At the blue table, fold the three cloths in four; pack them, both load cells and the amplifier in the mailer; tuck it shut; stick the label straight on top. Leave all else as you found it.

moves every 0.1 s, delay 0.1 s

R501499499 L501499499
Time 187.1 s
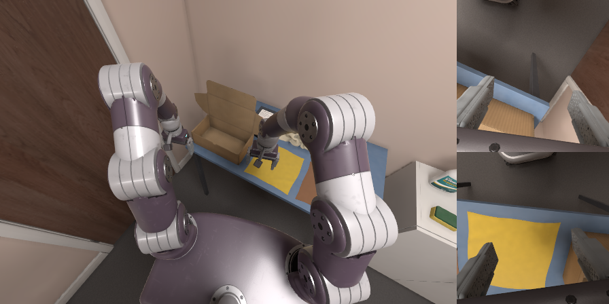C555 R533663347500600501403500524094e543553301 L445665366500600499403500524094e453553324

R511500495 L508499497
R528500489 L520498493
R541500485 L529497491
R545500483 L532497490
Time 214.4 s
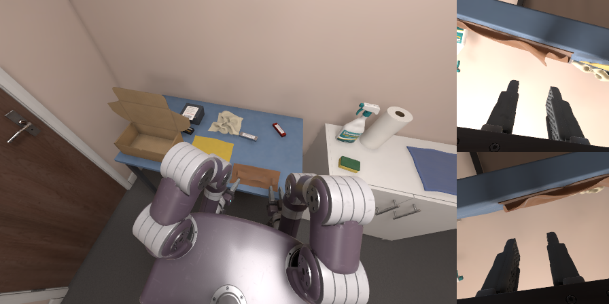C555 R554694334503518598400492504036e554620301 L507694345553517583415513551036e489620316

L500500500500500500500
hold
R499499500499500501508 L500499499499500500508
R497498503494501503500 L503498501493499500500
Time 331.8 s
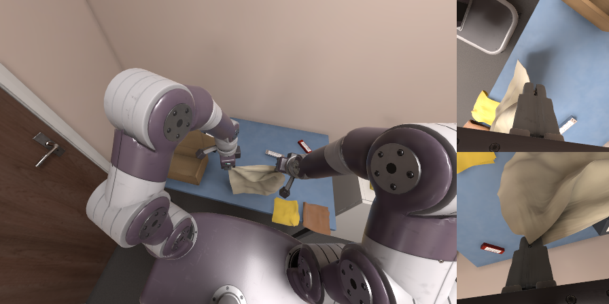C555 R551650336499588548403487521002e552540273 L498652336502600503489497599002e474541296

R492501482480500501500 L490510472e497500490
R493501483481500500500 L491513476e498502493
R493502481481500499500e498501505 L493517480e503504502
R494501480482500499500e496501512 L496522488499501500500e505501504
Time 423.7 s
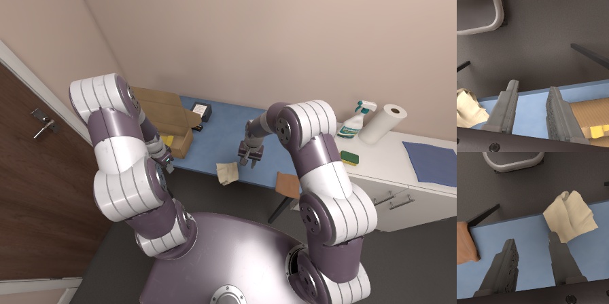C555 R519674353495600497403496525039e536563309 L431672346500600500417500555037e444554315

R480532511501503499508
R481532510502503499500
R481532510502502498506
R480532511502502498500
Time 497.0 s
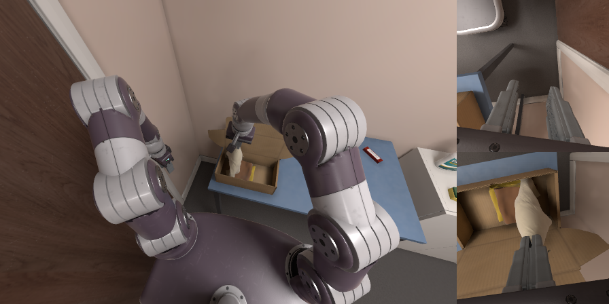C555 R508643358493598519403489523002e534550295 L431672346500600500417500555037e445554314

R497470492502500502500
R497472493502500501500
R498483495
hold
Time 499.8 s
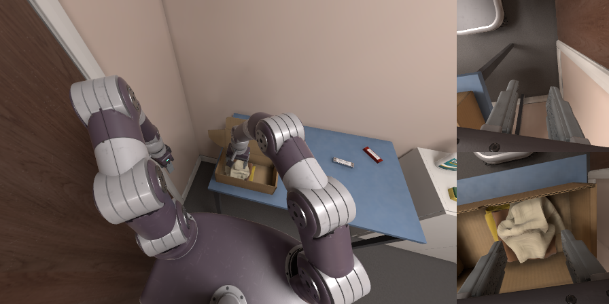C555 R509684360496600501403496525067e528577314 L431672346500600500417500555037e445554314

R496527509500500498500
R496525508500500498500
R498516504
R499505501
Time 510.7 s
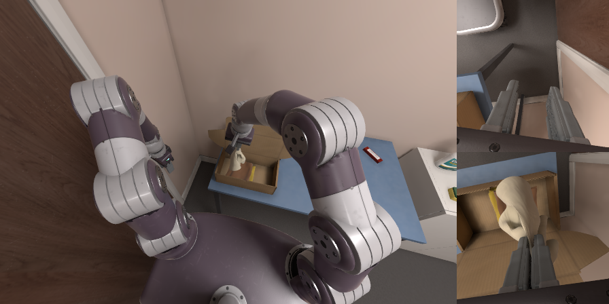C555 R507644357493598518403488523006e534551294 L431672346500600500417500555037e445554314

R497463493504499501500
R496463490504500501500
R495465487504500502500
R495467487504499502495
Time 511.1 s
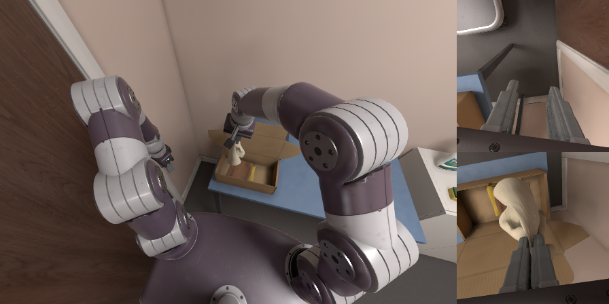C555 R505628354491597524403485521006e537544285 L431672346500600500417500555037e445554314

R497480491503499501500
R500492496
hold
hold
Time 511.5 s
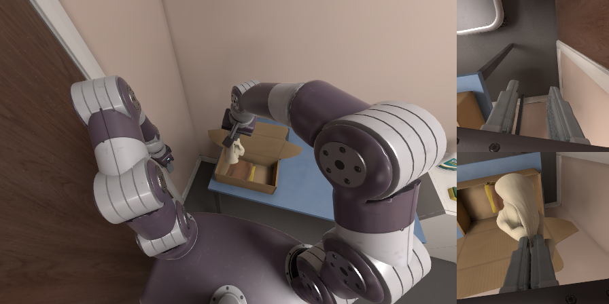C555 R504622352489596527403483520006e539540279 L431672346500600500417500555037e444554315

hold
hold
hold
hold
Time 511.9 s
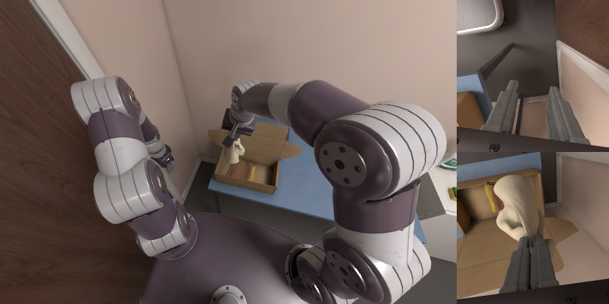C555 R504622352489596527403483520006e539540279 L431672346500600500417500555037e445554314

hold
hold
hold
hold
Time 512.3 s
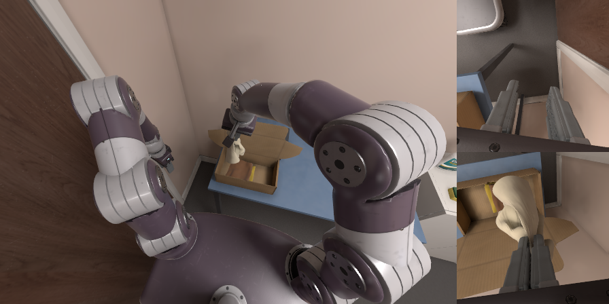C555 R504622352489596527403483520006e539540279 L431672346500600500417500555037e445554314

hold
hold
hold
hold
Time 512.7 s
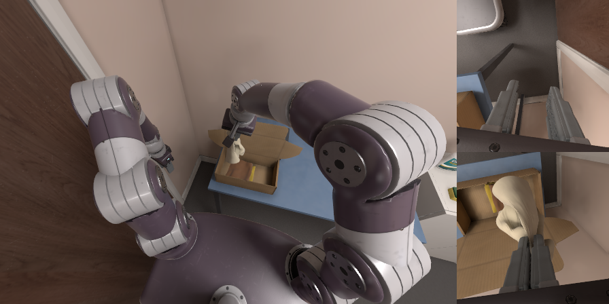C555 R504622352489596527403483520006e539540279 L431672346500600500417500555037e445554314

hold
B500498500
B502491500
B504481500
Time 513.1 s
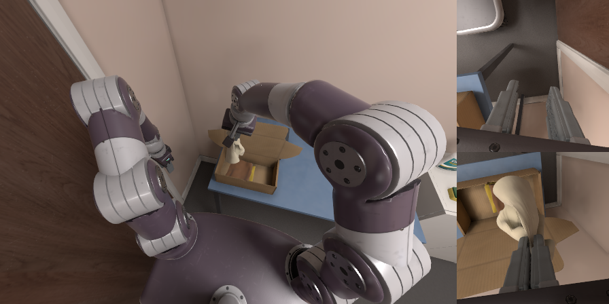C555 R504622352489596527403483520006e539540279 L432673346500600500417500555037e445554314

B505471500
B507462500
B509453500
B510445500
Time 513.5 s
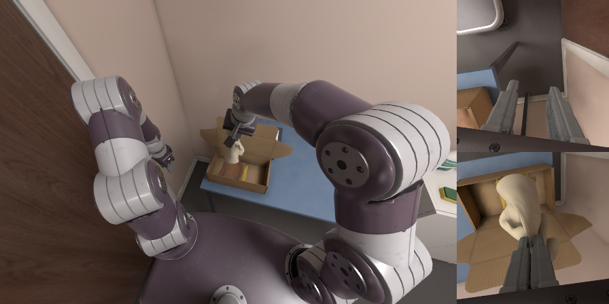C555 R505622352489596527403483520006e538540279 L432672346500600500417500555037e444554314

B511440500
B512435501
B512432501
B512430500
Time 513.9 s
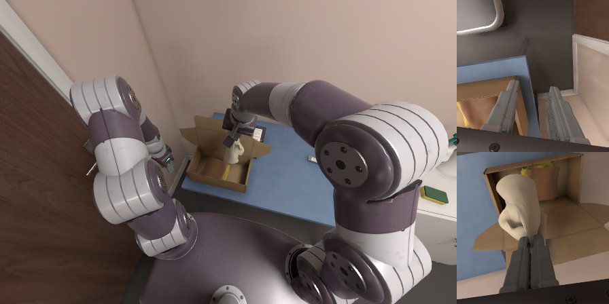C555 R505622352489596527403483520006e540540279 L432672346500600500417500555037e445554314

B513430500
B513431500
B512434500
B511439500
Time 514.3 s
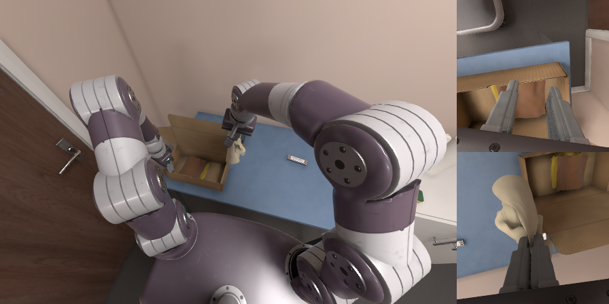C555 R504622352489596527403483520006e535540279 L431672346500600500417500555037e441554315

B510445500
B509452500
B507459500
B506469500
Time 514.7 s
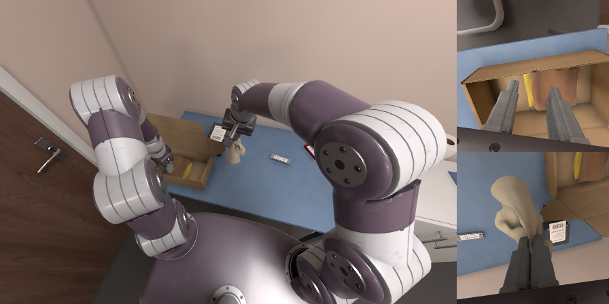C555 R504622352489596527403483520006e536540279 L431672346500600500417500555037e441554315

B504478500
B502489500
hold
hold
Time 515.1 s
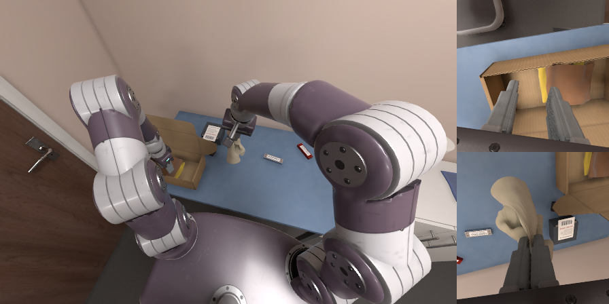C555 R504622352489596527404483520006e537540279 L431672346500600500417500555037e443554314

hold
hold
hold
hold
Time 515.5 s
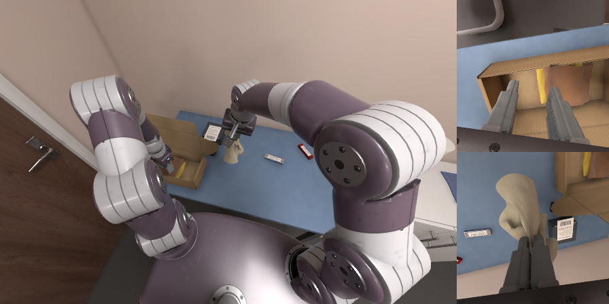C555 R504622352489596527403483520006e539540279 L431673346500600500417500555037e445554314

hold
hold
hold
hold
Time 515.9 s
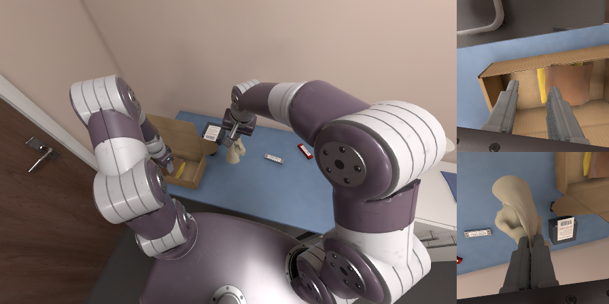C555 R504622352489596527403483520006e539540279 L431672346500600500417500555037e445554314

hold
hold
hold
hold
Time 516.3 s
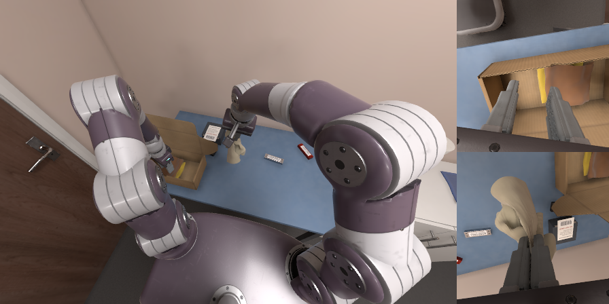C555 R504622352489596527403483520006e539540279 L431672346500600500417500555037e444554314

hold
hold
hold
hold
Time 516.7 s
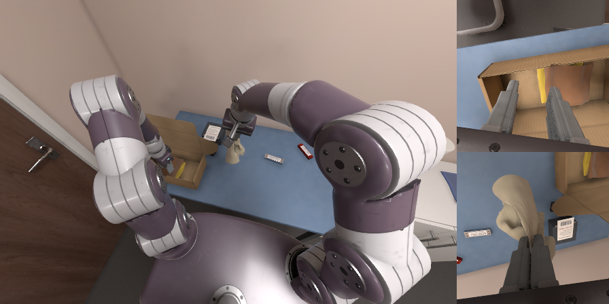C555 R504622352489596527403483520006e539540279 L431672346500600500417500555037e445554314

hold
hold
hold
hold
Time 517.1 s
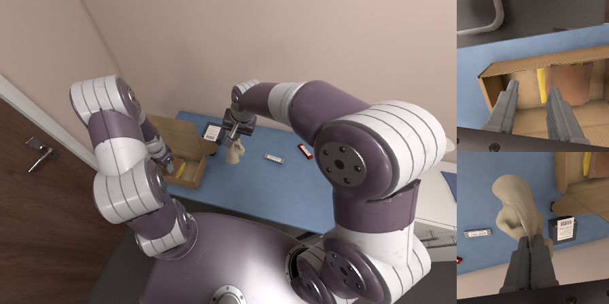C555 R504622352489596527403483520006e539540279 L431672346500600500417500555037e445554314

hold
hold
hold
hold
